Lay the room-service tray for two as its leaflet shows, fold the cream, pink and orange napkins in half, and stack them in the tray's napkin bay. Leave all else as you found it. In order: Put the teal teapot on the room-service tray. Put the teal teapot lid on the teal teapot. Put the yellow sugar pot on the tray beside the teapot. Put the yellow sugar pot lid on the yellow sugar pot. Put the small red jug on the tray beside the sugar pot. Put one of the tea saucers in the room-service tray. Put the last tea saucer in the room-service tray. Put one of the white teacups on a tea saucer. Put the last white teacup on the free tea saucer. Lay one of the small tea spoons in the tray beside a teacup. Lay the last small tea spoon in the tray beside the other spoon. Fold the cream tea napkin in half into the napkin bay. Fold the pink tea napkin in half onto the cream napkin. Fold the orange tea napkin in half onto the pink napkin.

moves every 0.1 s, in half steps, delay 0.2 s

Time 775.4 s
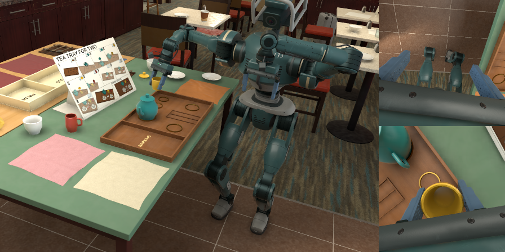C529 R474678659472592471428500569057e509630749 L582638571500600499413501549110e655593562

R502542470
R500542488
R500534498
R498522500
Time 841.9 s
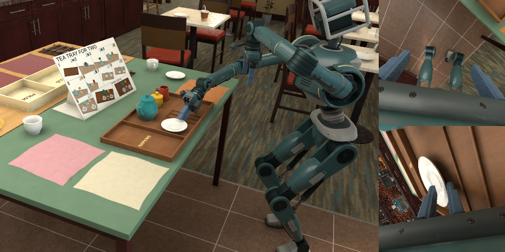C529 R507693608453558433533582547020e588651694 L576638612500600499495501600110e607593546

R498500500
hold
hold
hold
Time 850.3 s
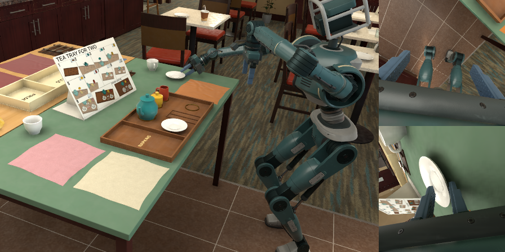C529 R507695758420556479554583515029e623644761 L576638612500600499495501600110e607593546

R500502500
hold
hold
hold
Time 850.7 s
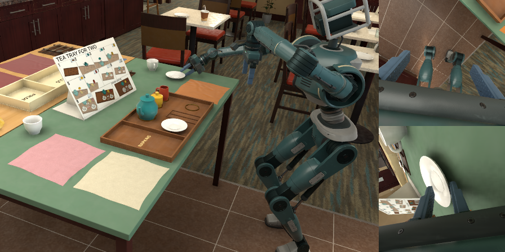C529 R507695758420557479555582515029e623644761 L576638612500600499495501600110e607593546

hold
hold
R500502500500500500471
hold
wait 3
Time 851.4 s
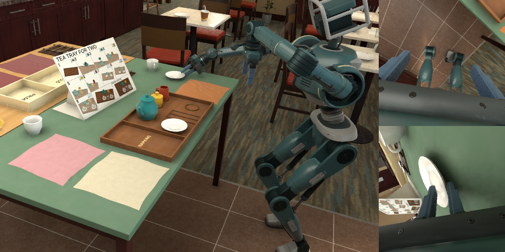C529 R507695758420557479555582515015e623644761 L576638612500600499495501600110e607593546

hold
R502508500
hold
hold
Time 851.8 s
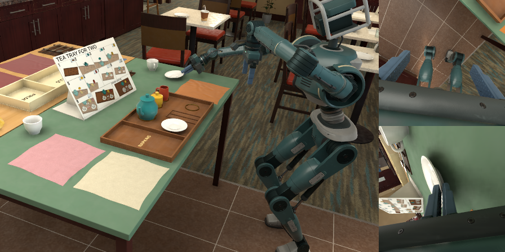C529 R507694758419555479554583514005e623644761 L576638612500600499495501600110e607593546

R502504500
R502500500
R502494500
R504488501
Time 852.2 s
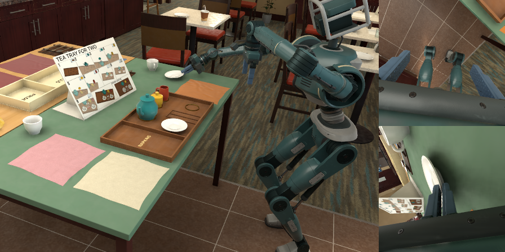C529 R507694758419555479553583514004e623644761 L576638612500600499495501600110e607593546

R504486501
R502482502
R500486502
hold
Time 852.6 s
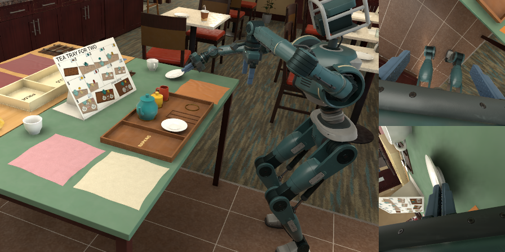C529 R507690758420557479555582515003e624642762 L576638612500600499495501600110e607593546

R500498500
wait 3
R500492498
R503484495
R504472493
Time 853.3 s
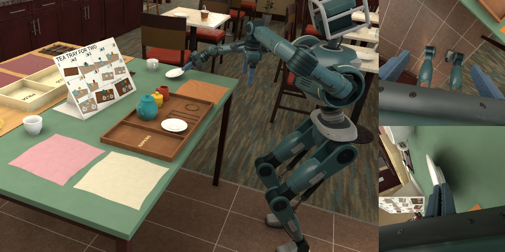C529 R507690758420557479555582515003e624641762 L576638612500600499495501600110e607593546

R506462489
R508452481
R512448472
R515456456500498500500
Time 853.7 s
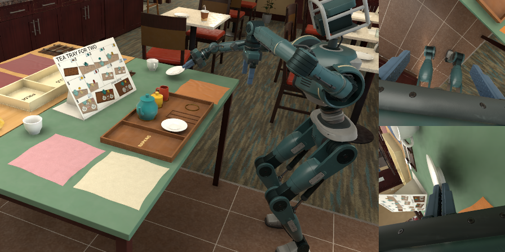C529 R508684756420557479555582515003e625638763 L576638612500600499495501600110e607593546

R518468438
R520482431500498500500
R521492427
R521498427498496498500
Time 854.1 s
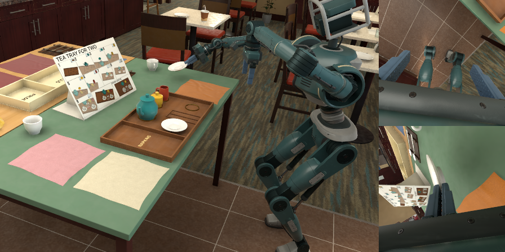C529 R511675747421557479555582515003e629633766 L576638612500600499495501600110e607593546

R521498427
R521500427500498498500
R521500427500498498500
R519498424
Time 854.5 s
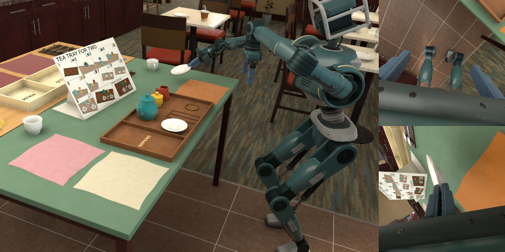C529 R516674731422558477555582516003e630632766 L576638612500600499495501600110e607593546

R521500427500496498500e483494493
R521498427e480496490
R521498427
R521500427500498498500
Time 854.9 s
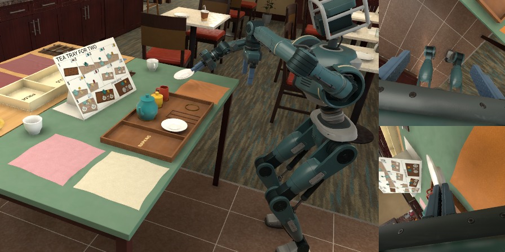C529 R522674713423559476556581518003e627632765 L576638612500600499495501600110e607593546

R519498426500496498500
R521498427
R521500427500498498500
R521500427
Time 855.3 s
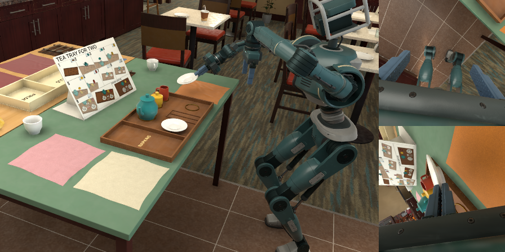C529 R526673696424560474557580520003e621634761 L576638612500600499495501600110e607593546

R521498427500496500500
R521498427500496500500e463500472
R521500427500498498500e460500467
R519500426500498498500
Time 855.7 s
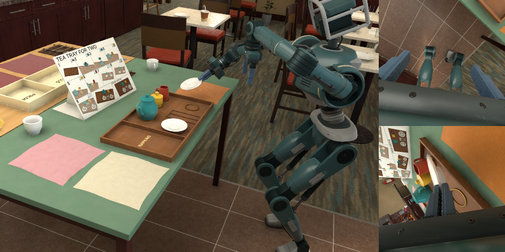C529 R530673682425561474557579521003e616635757 L576638612500600499495501600110e607593546

R517502426498496498500
R510510431
R500518441500498500500
R489524461
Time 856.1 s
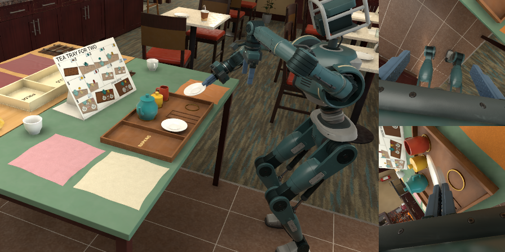C529 R535674666427562472558578522003e607636749 L576638612500600499495501600110e607593546

R482528480
R482522490
R487514495
hold
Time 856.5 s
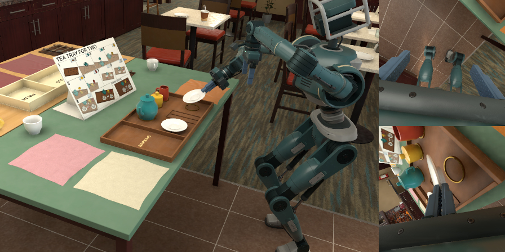C529 R533679657427563472559578522003e601640742 L576638612500600499495501600110e607593546

hold
hold
hold
R500500500
R500504500
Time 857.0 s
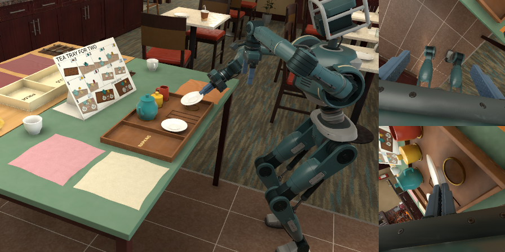C529 R531681656427563471558578522003e600641741 L576638612500600499495501600110e607593546

R500508500
R498510502
R498510502
R500510500
R500510500
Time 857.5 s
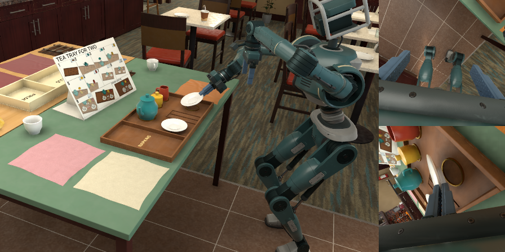C529 R531682657427563471558578522003e601642741 L576638612500600499495501600110e607593546

R500512500
R500512500
R500510500
R500506500
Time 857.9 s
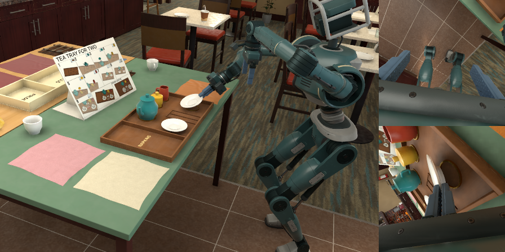C529 R531685657427563471558578522003e601643741 L576638612500600499495501600110e607593546

R500506500
R500506500
R500504500
R500504500
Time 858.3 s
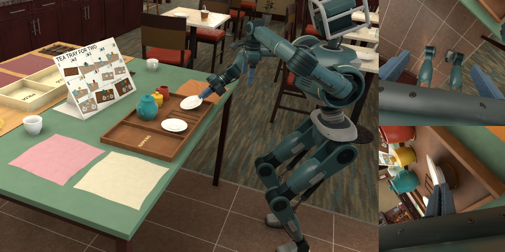C529 R531687657427562471558578522003e601644740 L576638612500600499495501600110e607593546

R502506500
R502506500
R500506500
R500498500
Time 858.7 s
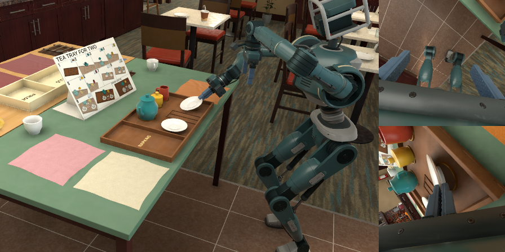C529 R531688657427562471558579522003e601645740 L576638612500600499495501600110e607593546

R500498500
hold
hold
hold
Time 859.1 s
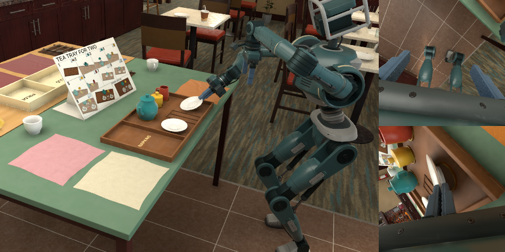C529 R531688657427562471558578522003e601645740 L576638612500600499495501600110e607593546

hold
R500502500500500500505
R502506500
R504510501
R506512501
R506514501
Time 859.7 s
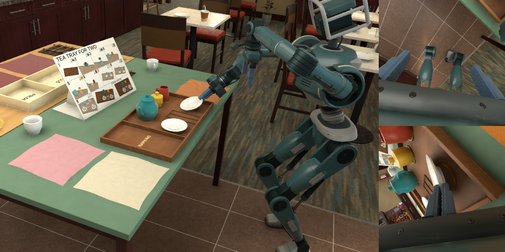C529 R531688657427562471558579522004e601646741 L576638612500600499495501600110e607593546

R506514501
R505516503501500496505
R505518503
R504516503503500496505
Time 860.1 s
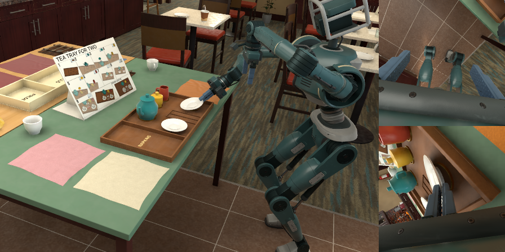C529 R532690657426561471557579522004e602646741 L576638612500600499495501600110e607593546

R504516503
R502516502501500496505
hold
R500508500501500496505
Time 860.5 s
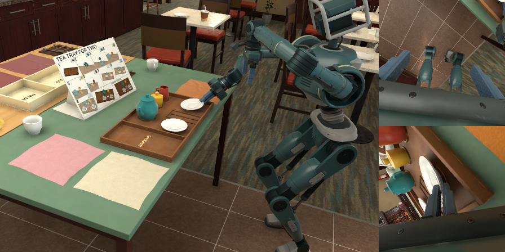C529 R533692657427562471557579522006e602647741 L576638612500600499495501600110e607593546

R500506500
hold
R498506500500500498510
R498504500500500498507
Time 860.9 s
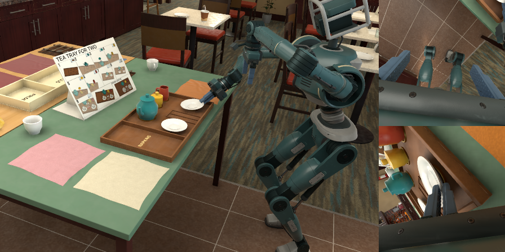C529 R533693657427562471558579522006e602648741 L576638612500600499495501600110e607593546

R498498500500500498505
R498498500
R498500500500500500510
R498500500
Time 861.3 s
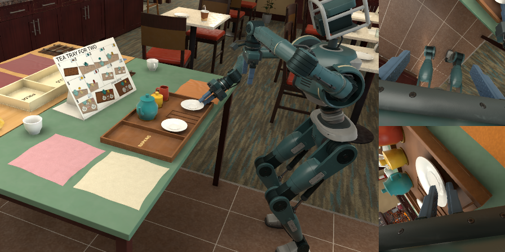C529 R533693657428563472559578522020e602648741 L576638612500600499495501600110e607593546

R498500500
hold
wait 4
R504498501
R509494504
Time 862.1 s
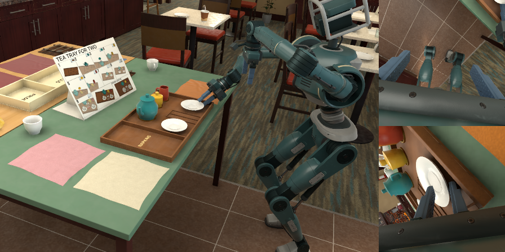C529 R532693657427563472559578522027e602648741 L576638612500600499495501600110e607593546

R513492505
R513490505
R513492505
R511494504
